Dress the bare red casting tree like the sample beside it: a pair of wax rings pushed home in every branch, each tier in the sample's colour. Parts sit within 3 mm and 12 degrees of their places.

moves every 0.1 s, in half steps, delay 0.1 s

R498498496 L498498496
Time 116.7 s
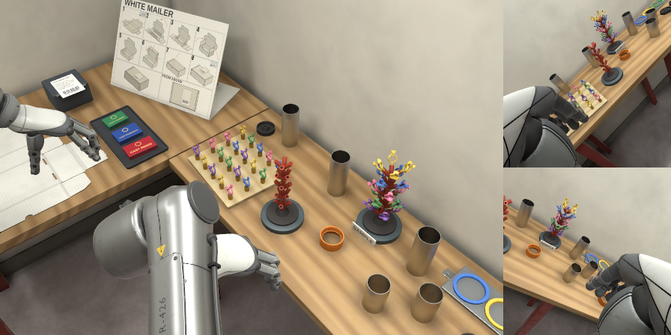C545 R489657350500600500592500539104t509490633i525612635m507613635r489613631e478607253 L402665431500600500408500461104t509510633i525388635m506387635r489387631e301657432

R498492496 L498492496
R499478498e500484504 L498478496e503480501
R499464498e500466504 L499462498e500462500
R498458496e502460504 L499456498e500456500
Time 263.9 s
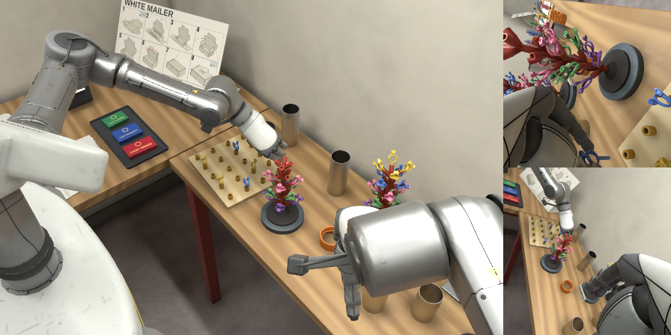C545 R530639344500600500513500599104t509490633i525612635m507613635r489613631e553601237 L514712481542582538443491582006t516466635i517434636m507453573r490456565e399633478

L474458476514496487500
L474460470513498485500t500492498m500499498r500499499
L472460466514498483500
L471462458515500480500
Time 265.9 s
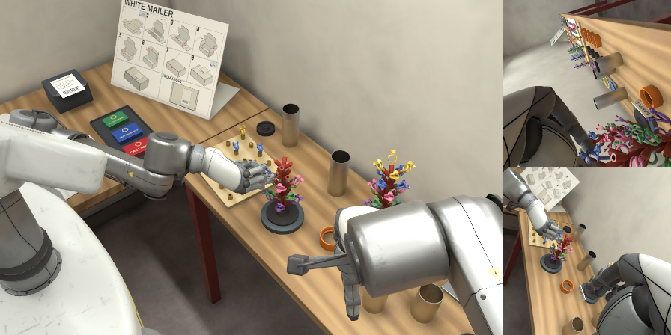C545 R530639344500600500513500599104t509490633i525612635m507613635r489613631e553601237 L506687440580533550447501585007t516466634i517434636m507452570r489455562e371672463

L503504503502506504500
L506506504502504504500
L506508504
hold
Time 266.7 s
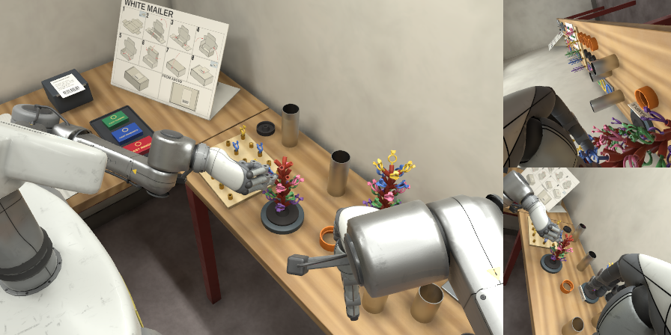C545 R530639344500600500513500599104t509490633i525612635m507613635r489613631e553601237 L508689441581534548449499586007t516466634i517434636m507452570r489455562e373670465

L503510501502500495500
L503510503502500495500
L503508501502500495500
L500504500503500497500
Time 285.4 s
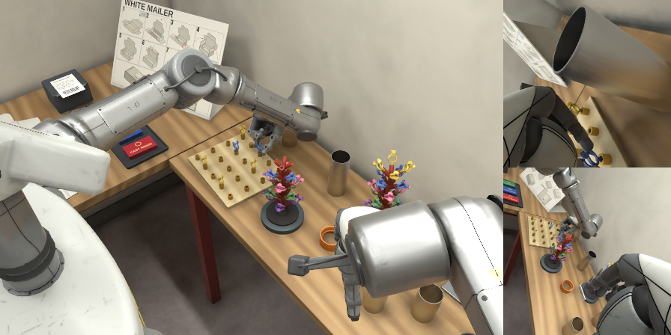C545 R531639344500600500513500599104t509490633i525612635m507613635r489613631e553601237 L505725502464590475553498415009t516468634i517432636m507453580r489457571e465635458

Lt500499500i500504499
Lt501494498i501507497m500500498r500500498
L497496497t500493498i501507497m500500496r500500497
L497482497t501491498i501507498r500500497
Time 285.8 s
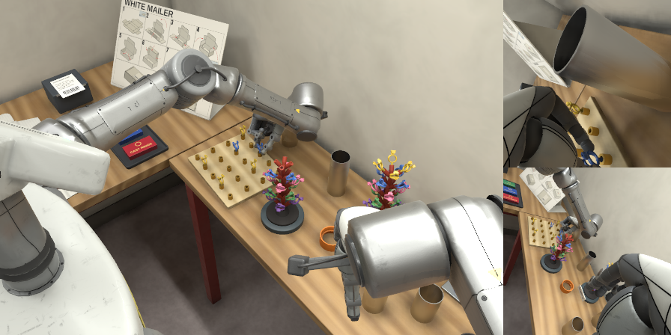C545 R531639344500600500513500599104t509490633i525612635m507613635r489613631e553601237 L505725502464590475553498415008t516467634i517435635m507453579r489457570e465635458

L497466499499502498500t501492498m500500497r500500497
L498454495497508493500t500492498m500500497r500500497
L500448489493516488500t500493498i501508498m500500497r500500497
L502444480488528481500
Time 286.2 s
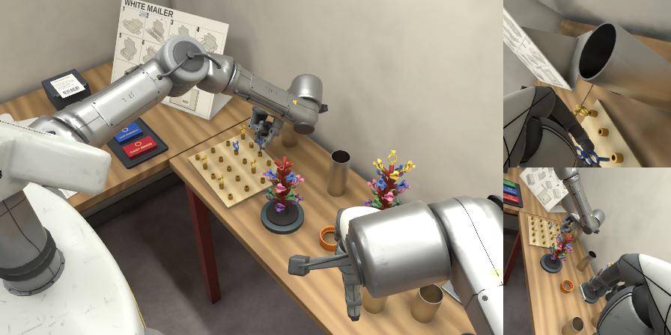C545 R531639344500600500513500599104t509490633i525612635m507613635r489613631e553601237 L505718501466591476550495413007t516466634i517434635m507452574r489456566e462629460

L505446467485536476500t500493498m500500497r500499498e439424529
L506446458484544472500
L507446451482550473500t500493498m500500497r500499498
L507446447484552474500
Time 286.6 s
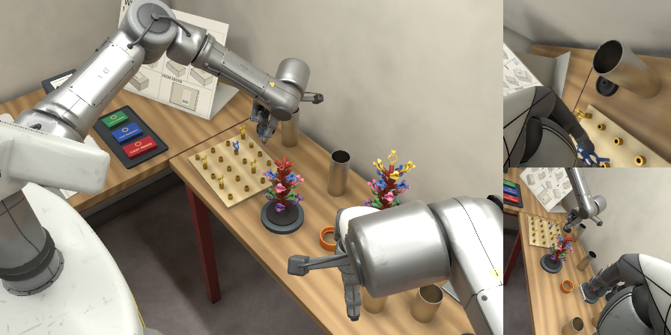C545 R531639344500600500513500599104t509490633i525612635m507613635r489613631e553601237 L507706494474593475520480404007t516467634i517435635m507452571r489456563e448612467

L508446444487554475500
L507448442489556474500e429464513
L507450440491556474500t500492498i501507498r500499500
L504452439494556472500
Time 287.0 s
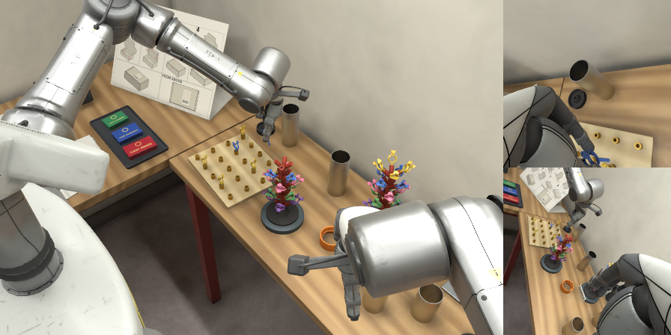C545 R531639344500600500513500599104t509490633i525612635m507613635r489613631e553601237 L509695482482595476476472407007t516467634i517435635m507452570r489455562e432602471

L500456439495556469500
L496460441499556468500
L495464443500554465500
L494470446497548464500
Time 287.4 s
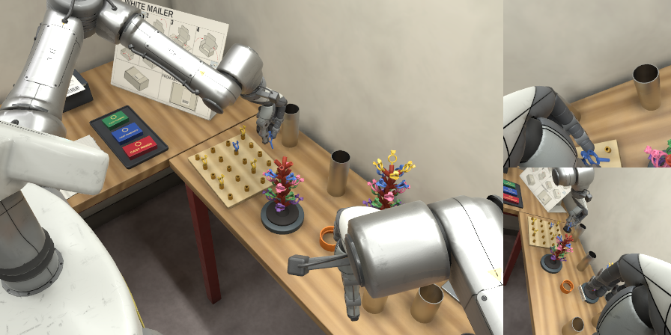C545 R530639344500600500513500599104t509490633i525612635m507613635r489613631e553601237 L510686469494598481435482426007t516467634i517435635m507452570r489454562e415600473

L491480449497542464500e433520506
L494494457498534470500t500492498
L497508464497524479500t500492498
L504520474497512488500t500492498
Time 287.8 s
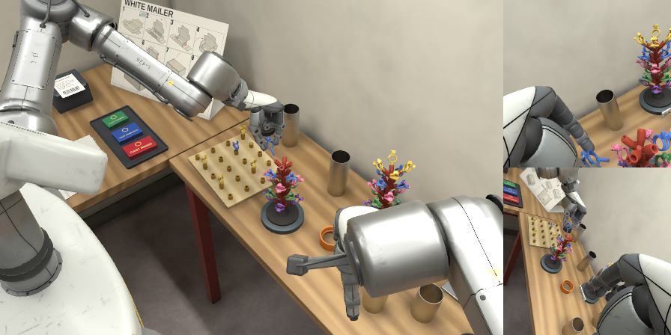C545 R530639344500600500513500599104t509490633i525612635m507613635r489613631e553601237 L510683459511597480415499448007t516467634i517435635m507452570r489454562e400603475

L505524482t500492498
L504514489t500492498
Lt500492498
Lt500492498
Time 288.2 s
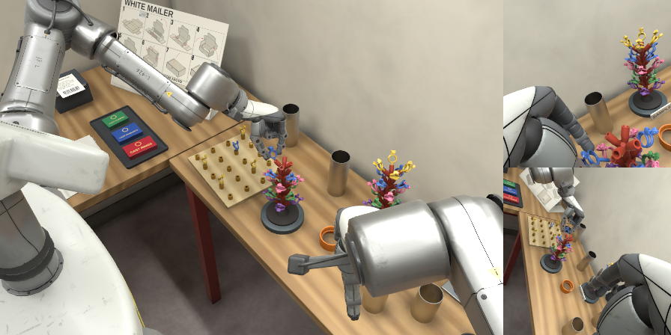C545 R531639344500600500513500599104t509490633i525612635m507613635r489613631e553601237 L511686456513597478413501451007t516467634i517435635m507452570r489454562e400608476

Lt500492498
L497500499499502498500t500492498
L500502500500506496500t500492498
L502504499501510493500t500492498
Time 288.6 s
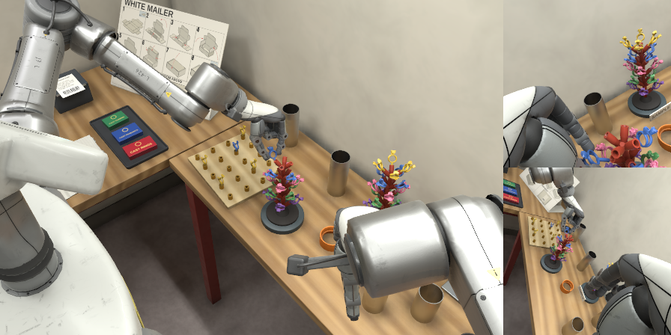C545 R530639344500600500513500599104t509490633i525612635m507613635r489613631e553601237 L511686456514597478412502452007t516467634i517435635m507452570r489454562e400608476

L503504497500508496500t500492498
L502504495t500492498
L501506493t500492498
L501506493t500492498
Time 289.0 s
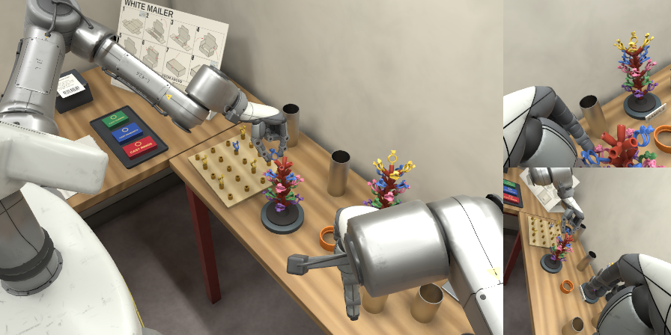C545 R530639344500600500513500599104t509490633i525612635m507613635r489613631e553601237 L512688455515596477410504456007t516467634i517435635m507452570r489454562e400610476

Lt500492498
Lt500492498
Lt500492498
Lt500492498
Lt500492498
Lt500492498
L499498498t500492498
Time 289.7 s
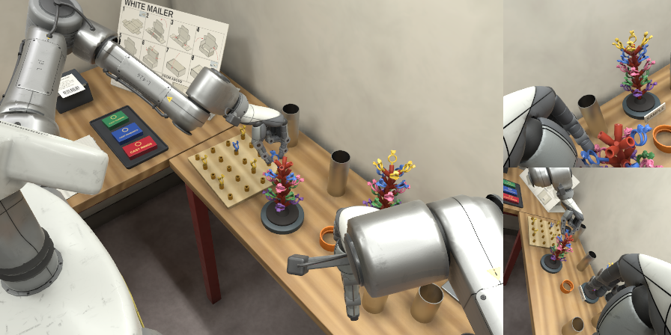C545 R530639344500600500513500599104t509490633i525612635m507613635r489613631e553601237 L512688454515596477410504456007t516467634i517435635m507452570r489454562e400611476

L498498496t500492498
Lt500492498
Lt500492498
Lt500492498
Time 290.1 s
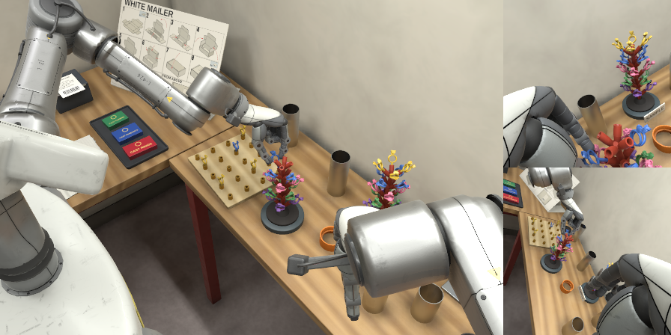C545 R530639344500600500513500599104t509490633i525612635m507613635r489613631e553601237 L512688454515596477410504456007t516467634i517435635m507452570r489454562e400611476

Lt500492498
L499502498t500492498
L500506496497500497500t500492498
L501508493494500496500t499492498
L500508496494500496500t499492498
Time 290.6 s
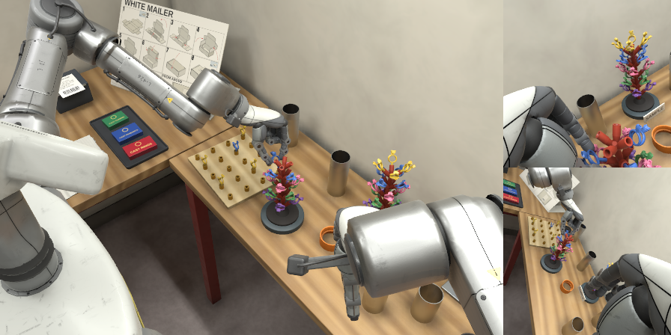C545 R530639344500600500513500599104t509490633i525612635m507613635r489613631e553601237 L513689454516596476410504456007t516467634i517435635m507452570r489454562e400612477

L500506496t499492498
Lt499492498
Lt499492498
Lt499492498
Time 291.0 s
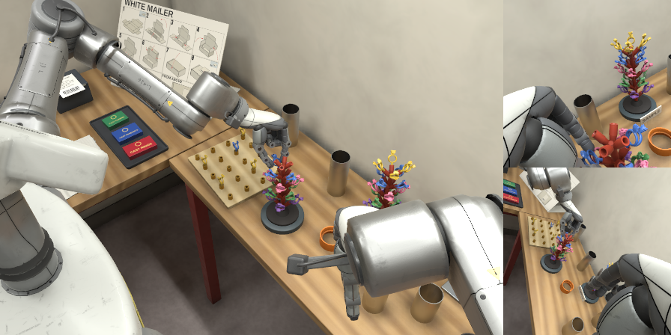C545 R530639344500600500513500599104t509490633i525612635m507613635r489613631e553601237 L513690453518595474411504455007t516467634i517435635m507452570r489454562e400614477

Lt499492498
Lt500496499i501504499
Lt500501500i500501500
Li500499500
hold
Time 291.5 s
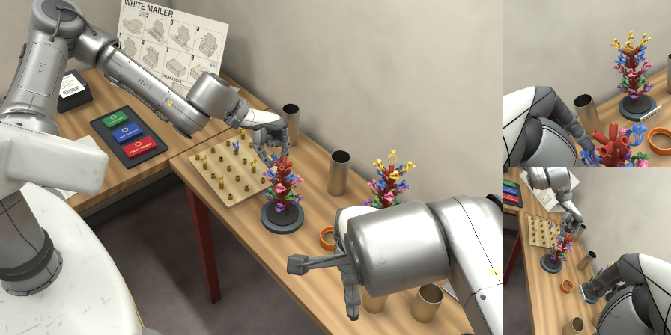C545 R530639344500600500513500599104t509490633i525612635m507613635r489613631e553601237 L513690453517595474411504455008t516468634i517434636m507452570r489454562e400614477

Lt500501500i500499500
Li500499500
Lt499503500i499497500
Lt500502500
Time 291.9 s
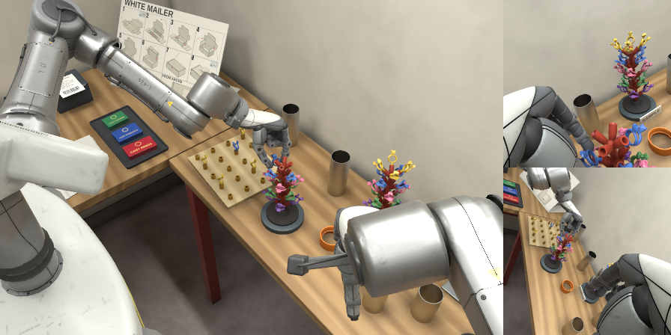C545 R530639344500600500513500599104t509490633i525612635m507613635r489613631e553601237 L513691453517595474411504455010t515469634i517433636m507452570r489454562e400614477

Li500497500m500500502r500501503
Lt500499500i500498500m500501505r500501505
L495490504r500501506
L490478513r500501505
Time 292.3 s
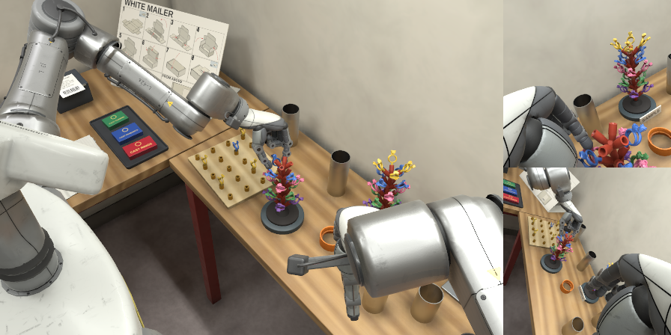C545 R530639344500600500513500599104t509490633i525612635m507613635r489613631e553601237 L513691453517595474411504455014t515471634i517429636m507453572r489455565e400614477

L485470522501496502500m500500502r500501504
L484466529504488505500m500500502
L486476532507474510500m500500502
L493494534511460515500m500500502e528484499
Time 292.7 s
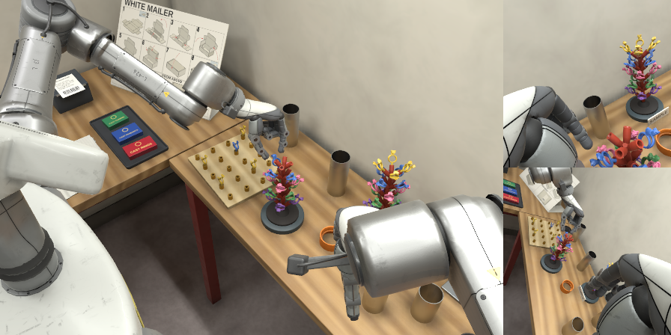C545 R530639344500600500513500599104t509490633i525612635m507613635r489613631e553601237 L511685458517595476412503452013t515470634i516428636m507454576r489456571e397609476

L497512534513452520500m500500502e551490502
L498522536514450522500m500500502e568496501
L497528538513448525500m500500502e578498499
L494530542514446527500e583498496
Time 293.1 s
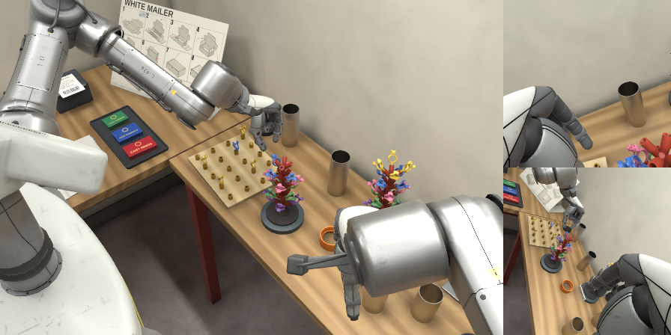C545 R531639344500600500513500599104t509490633i525612635m507613635r489613631e553601237 L509687466510599488432498426013t515470634i516428636m507454578r489456571e405607476

L491532545515446529500m499499502e586498493
L489534549513446529500
L488534551511446530500m500499501
L483536556510446533500
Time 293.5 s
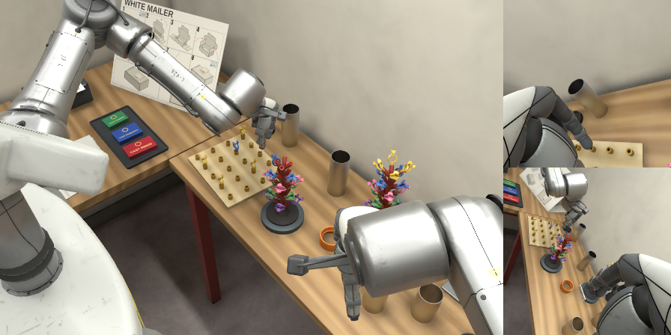C545 R531639344500600500513500599104t509490633i525612635m507613635r489613631e553601237 L507694476493600497467495406013t515470634i516428636m506453580r489456571e421607474

L477536556506448534500
L473536558504448535500
L468532557504450533500e578536479
L466532556502454534500e571542478
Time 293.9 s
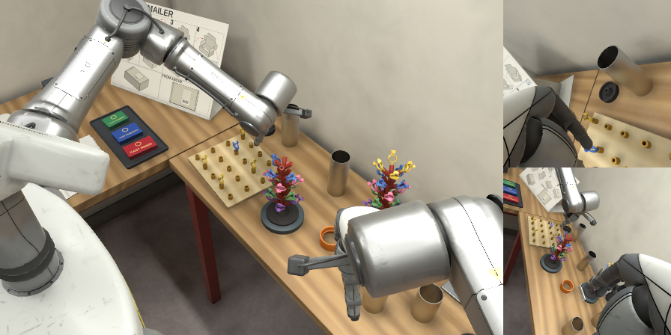C545 R531639344500600500513500599104t509490633i525612635m507613635r489613631e553601237 L502702489471595493507495400013t515470634i516428636m507453580r489456571e437612471

L461530554501458532500e563550479
L459528551499462529500
L460528544497468523500
L464530533497476519500
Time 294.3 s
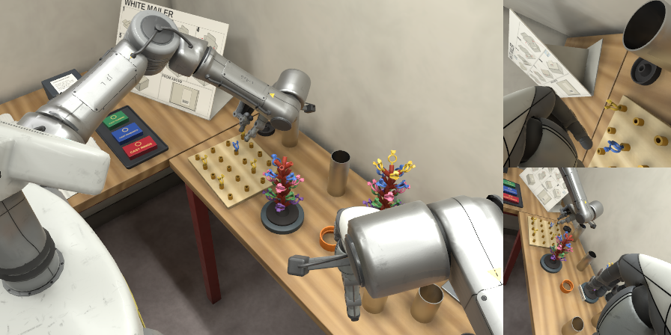C545 R531639344500600500513500599104t509490633i525612635m507613635r489613631e553601237 L493708500453586480539500408013t515470634i516428636m507453580r489456571e449621467

L472530521497484514500
L485528511
L495520502
hold
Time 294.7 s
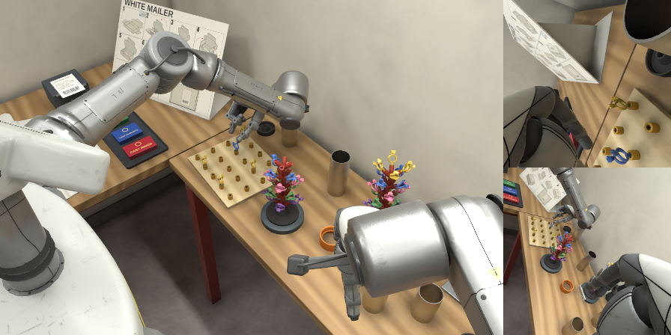C545 R531639344500600500513500599104t509490633i525612635m507613635r489613631e553601237 L488714505448581472551502414013t515470634i516428636m507453580r489456571e454630465

hold
hold
L498522501
L498544501
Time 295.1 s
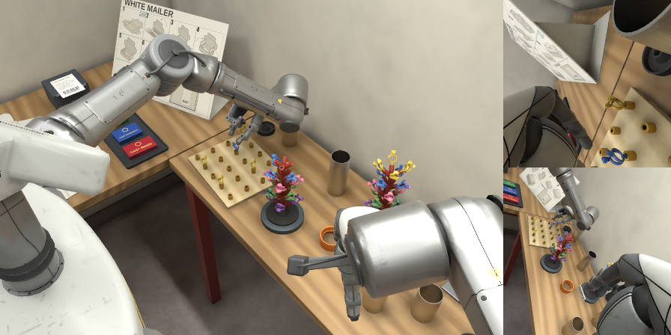C545 R531639344500600500513500599104t509490633i525612635m507613635r489613631e553601237 L488716505448581472550503414013t515470634i516428636m507453580r489456571e454631465

L497546499
L497532499
L497516497
hold
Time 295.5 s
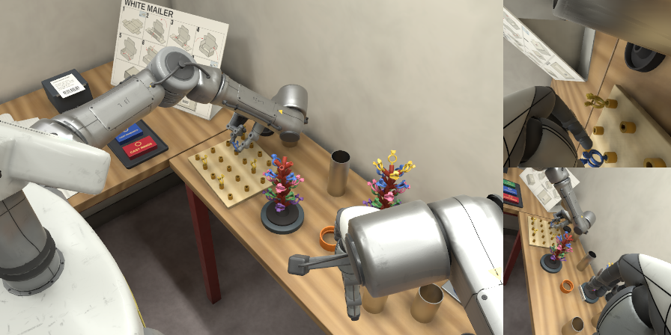C545 R531639344500600500513500599104t509490633i525612635m507613635r489613631e553601237 L488724505448581472550503414013t515470634i516428636m507453580r489456571e456638464

L497498499
hold
Lt500499500i500503499
Lt500496500i500506500
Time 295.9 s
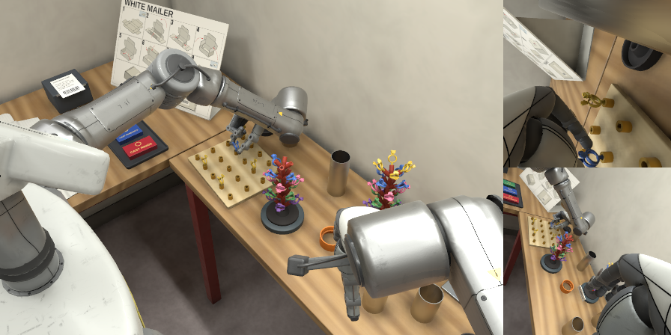C545 R531639344500600500513500599104t509490633i525612635m507613635r489613631e553601237 L488725505448581472550503413013t515470634i516429636m507453580r489456571e456639464

Lt501496500
Lt500496500i500505500
Lt500499500
Lt500495499i501507498m500500498r500500498
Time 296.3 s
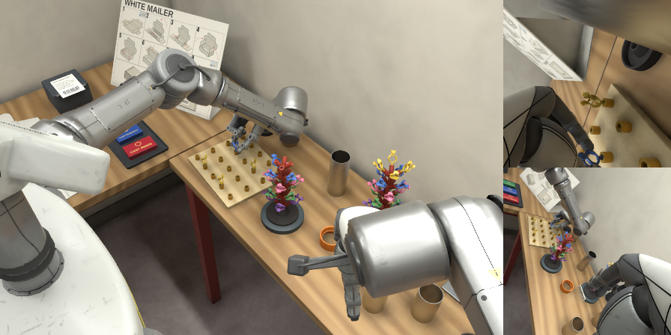C545 R531639344500600500513500599104t509490633i525612635m507613635r489613631e553601237 L488725505448581472550503413008t516467634i516433636m507453580r489456571e456639464

L497496499t500493498i501508497m500500496r500500497
L497482499t501491498i502509498r500500497e507488497
L499466498t501491498i501508498m500500497r500500497
L505452502497510493500t501491498m500500497r500500497
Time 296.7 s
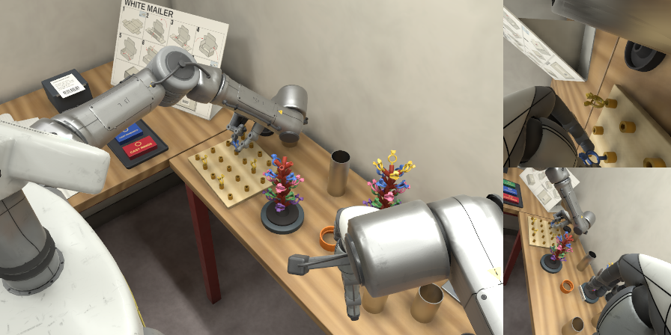C545 R531639344500600500513500599104t509490633i525612635m507613635r489613631e553601237 L488723505448581473550503413007t516467634i517435636m507453577r489456568e456637464

L512446503492524486500t501492498m500500497r500500497
L521444504487538480500t500492498m500500497r500499497
L529448502483550477500m500500497
L534452498481554478500
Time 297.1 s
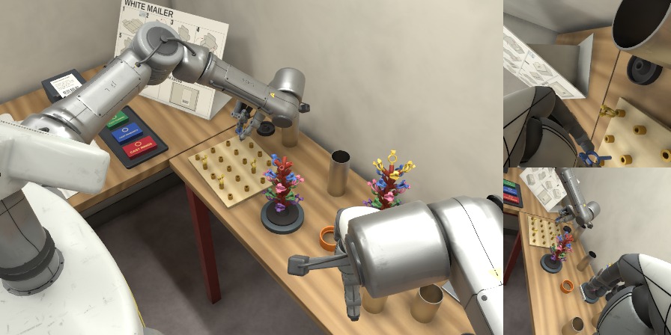C545 R531639344500600500513500599104t509490633i525612635m507613635r489613631e553601237 L492712506452585478530492405007t516466634i517435636m507452573r489456564e449626468

L536454493480556478500m500500497r500499498e456458515
L535458489481558482500e461462511
L533460486482560484500e463470510
L531462482483560486500e465476509
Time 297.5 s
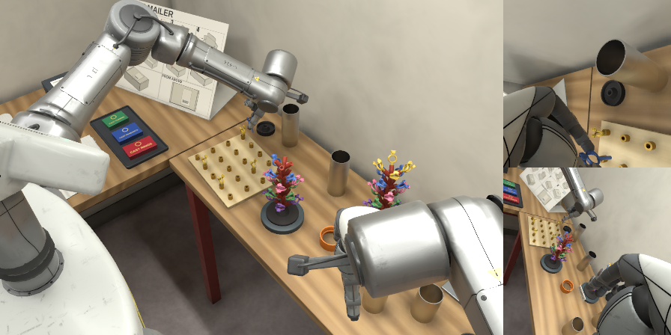C545 R531639344500600500513500599104t509490633i525612635m507613635r489613631e553601237 L500703505456588485486477404007t516466634i517435636m507452570r489455562e439615471

L532464479484558488500
L531468476486558489500
L529470472487560490500
L526472469487560490500
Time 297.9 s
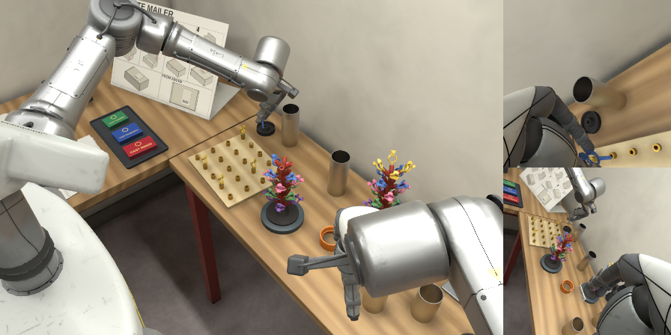C545 R531639344500600500513500599104t509490633i525612635m507613635r489613631e553601237 L508696500459591495444470422007t516466634i517435636m507452570r489455562e431610473

L525474467489558490500
L524476465489556490500e481492502
L522476464489556490500e487492501
L521476463489554490500e490498502
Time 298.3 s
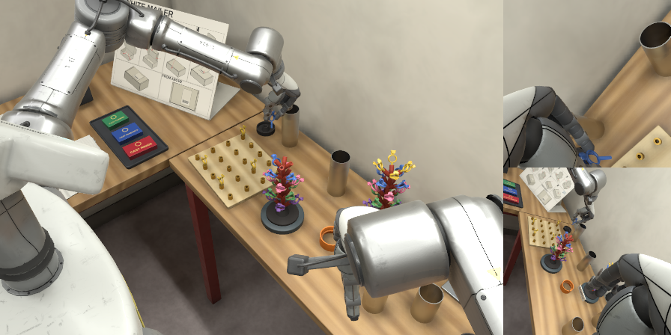C545 R530639344500600500513500599104t509490633i525612635m507613635r489613631e553601237 L514690494465593505415470456007t516466634i517435636m507452570r489455562e425608474

L520478461489554490500e492498501
L517482460489552490500
L515484460489550490500
L515486460488548492500
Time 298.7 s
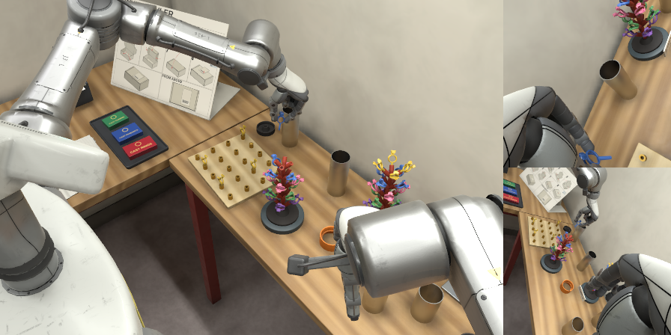C545 R530639344500600500513500599104t509490633i525612635m507613635r489613631e553601237 L519686486475596510403475495007t516466634i517435636m507452570r489455562e422607474

L513488459488548492500
L512488458487546490500
L512488458487546490500
L511490456485546491500
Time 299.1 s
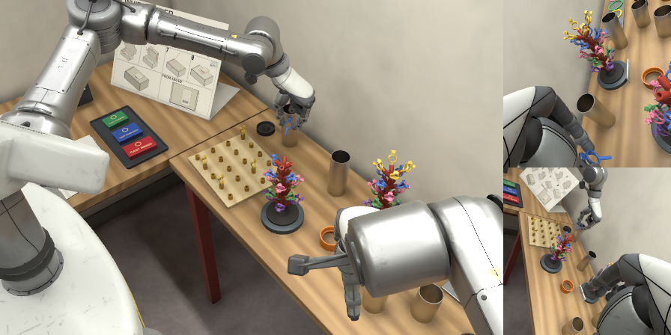C545 R531639344500600500513500599104t509490633i525612635m507613635r489613631e553601237 L523684477485598509407483531007t516466634i517435636m507452570r489455562e422610475

L510492454485546491500
L510492452483548492500e530524498
L510494448482550495500e540530496
L508496444482548495500e540540496
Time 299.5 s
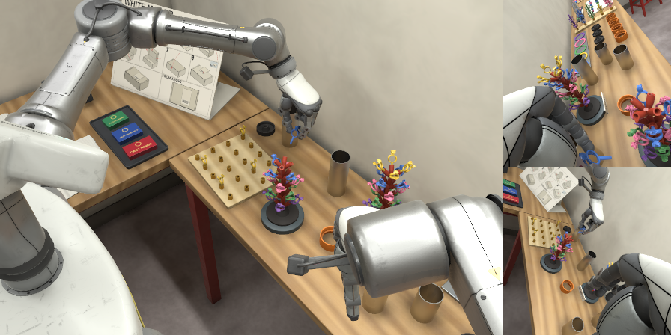C545 R530639344500600500513500599104t509490633i525612635m507613635r489613631e553601237 L526682467494600502423494564007t516466634i517435636m507452570r489455562e425614475

L506502443481546495500e545540493
L499508448483540496500e541534493
L496514456486530497500e530530493
L489518470491518500500
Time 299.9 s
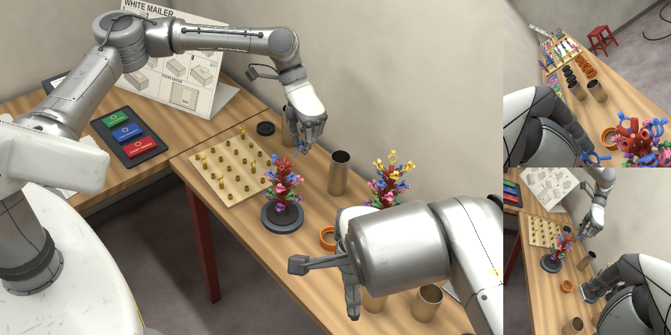C545 R531639344500600500513500599104t509490633i525612635m507613635r489613631e553601237 L527683455496600492447505585007t516466634i517435636m507452570r489455562e432621474

L486520484
L490512493
hold
hold
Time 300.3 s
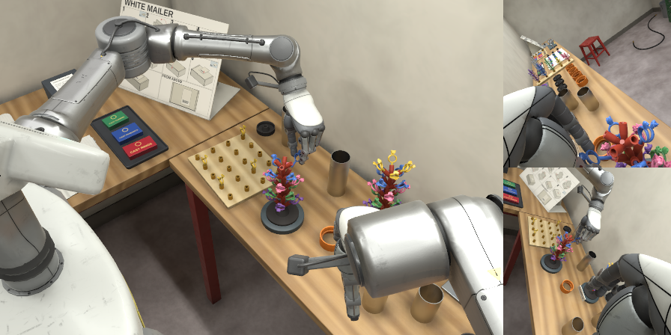C545 R530639344500600500513500599104t509490633i525612635m507613635r489613631e553601237 L526686452496599489452508587007t516466634i517435636m507452570r489455562e433625474

hold
L496500495507502501500
L494502492512504501500
L495502493
L494504496503502501500
